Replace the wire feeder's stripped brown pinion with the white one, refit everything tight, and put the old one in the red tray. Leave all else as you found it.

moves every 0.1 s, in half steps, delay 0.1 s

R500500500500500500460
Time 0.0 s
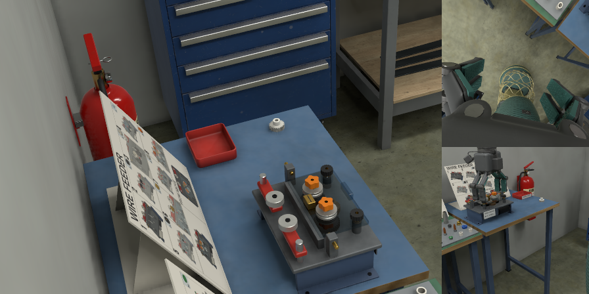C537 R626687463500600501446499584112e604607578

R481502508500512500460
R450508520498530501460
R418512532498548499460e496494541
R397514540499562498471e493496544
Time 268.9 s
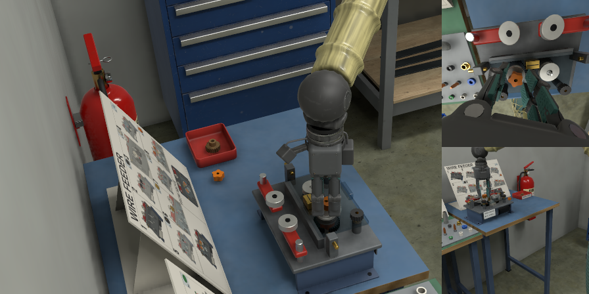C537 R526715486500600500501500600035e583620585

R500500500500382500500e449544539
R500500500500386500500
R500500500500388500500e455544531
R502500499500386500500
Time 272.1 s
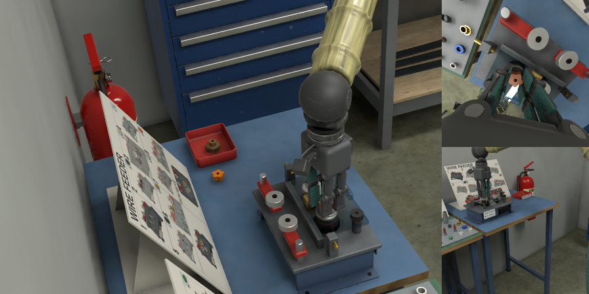C537 R526715486500600500458500591023e574627592

R499498498500618500500e552460457
R499498498500620500500
R499498498500620500500e558464449
R499498498500620500500
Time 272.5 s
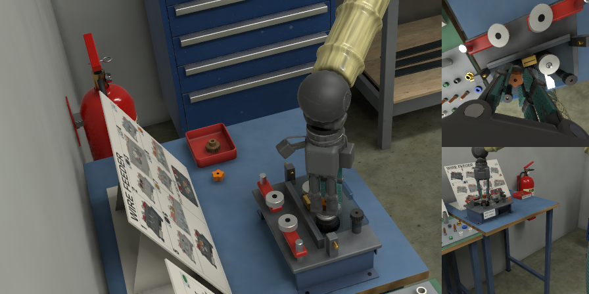C537 R526715486500600500544500590023e585619583

R500498500500620500500e561472441
R500498500500616500500
R500498500502580501500
R500498500502534501500
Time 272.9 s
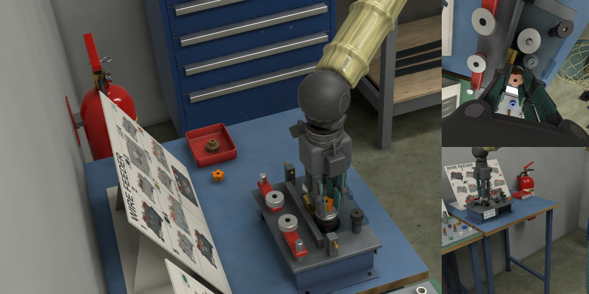C537 R526715486500600499597500526023e598613571

hold
hold
R500498500500450500512e468510533
R500498500500400500500
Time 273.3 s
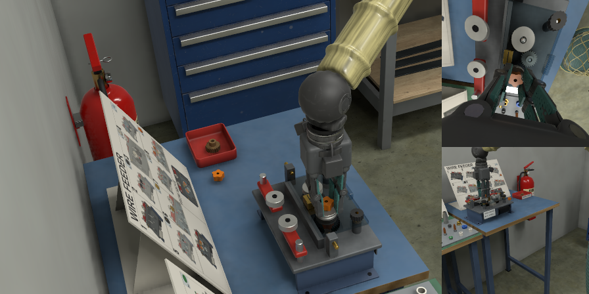C537 R526715486500600500597500523023e601612568

R500500500500380500500e435526562
R500500500501380502500
R501500498501380502500e439534554
R502500499500380500500
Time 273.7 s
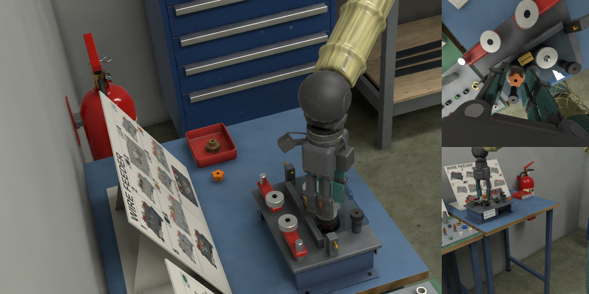C537 R526715485499600500544500590036e589617580

R498500501500380500500e441544547
R500500500502380499500
R500500500502384499500e449544537
R502500499500386500500
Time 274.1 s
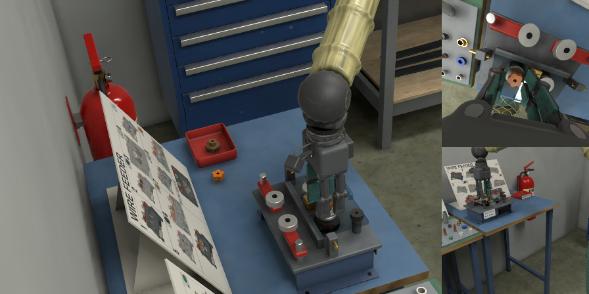C537 R526715485500600500457500590036e577625590

R500502500500386500500e457544530
R502500499500386500500
R500500500500386500500e463544524
R500500500500386500500
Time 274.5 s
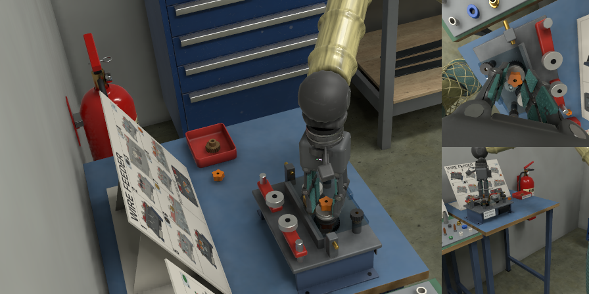C537 R526715485500600500404500527036e567634596

R500502500500388500500e465542517
R501500498500390500500
R502500499500392500500e472540513
R502500499500392500500
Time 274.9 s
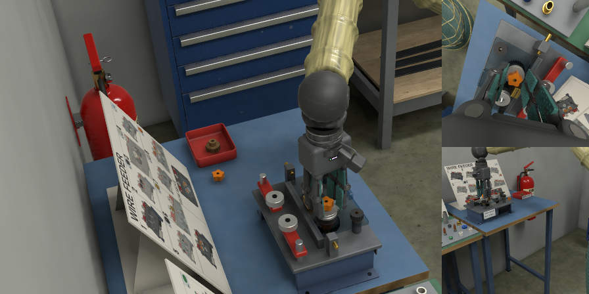C537 R526715485500600500416500446036e560643600

R500500500500392500500e476538510
R500500500500392500500
R502500499500390500500e479534506
R502500499500390500500
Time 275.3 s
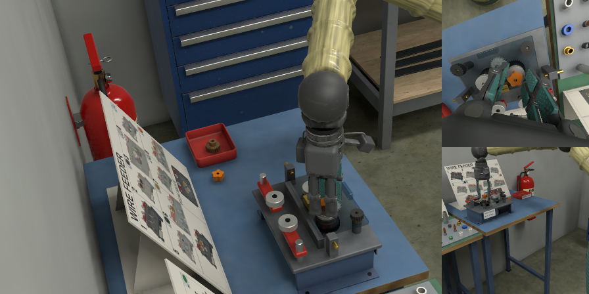C537 R526715485500600500481500402036e555651602

R500500500500402500464e482532503
R501500498500472500500
R502500499500556500500
R502500499500600500500e516470497
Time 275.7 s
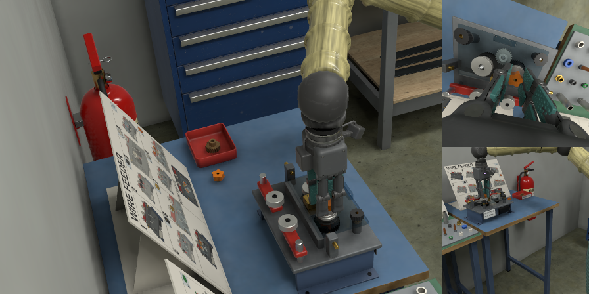C537 R526715485500600500521500402024e552656603

R502500499500610500500
R502500499500612500500e520466492
R502500499500610500500
R502500499500610500500e524464489
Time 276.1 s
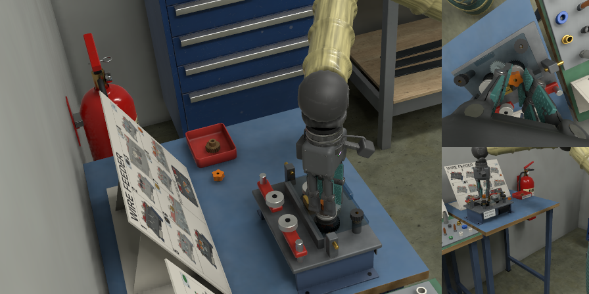C537 R526715485500600500444500417024e556649602

R501500498502610499500
R501500498502608499500e525464486
R501500498500608500500
R499500498500610500500e530462482
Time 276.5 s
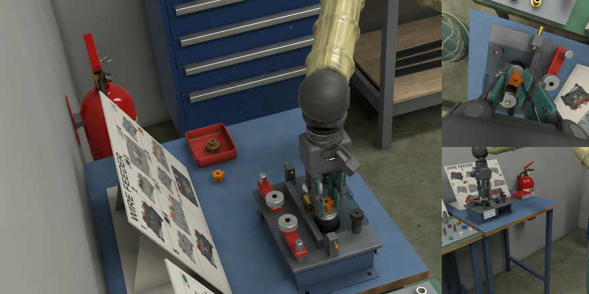C537 R526715486500600500401500485024e561641600

R499500498500612500500
R499500498500614500500e537460476
R499500498500614500500
R499500498499612498500
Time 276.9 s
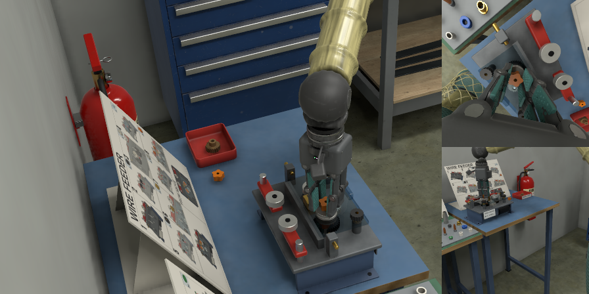C537 R526715486500600500423500563024e569633595

R499500498499614498500e544458468
R499500498500618500500e546460465
R499500498500620500500
R499500498500620500500e555462454
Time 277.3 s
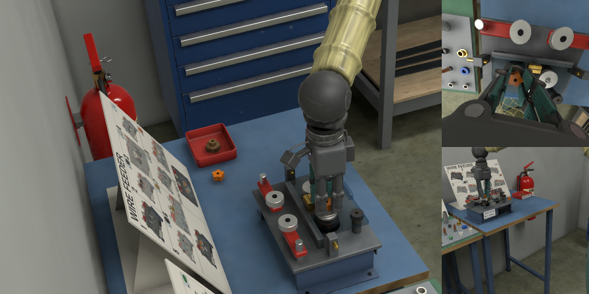C537 R526715486500600500498500600024e578624589

R499500498500620500500
R499500498500620500500e561466446
R500500500500490500500
R500500500
